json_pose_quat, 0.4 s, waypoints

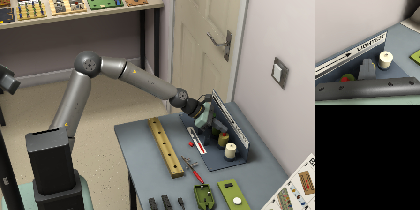R 21 -658 100, -41 -72 -56, -87 49 -1, 0. Base. Camera -1084 -27 1241, 74 -24 -63, -30 -95 1
{"arm": {"position": [0.021, -0.658, 0.100], "rotation": [0.403, 0.442, -0.765, 0.239], "gripper": 0.000}, "base": [0.000, 0.000, 0.000]}

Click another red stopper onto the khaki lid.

{"arm": {"position": [0.022, -0.655, 0.112], "rotation": [0.385, 0.459, -0.767, 0.229]}}
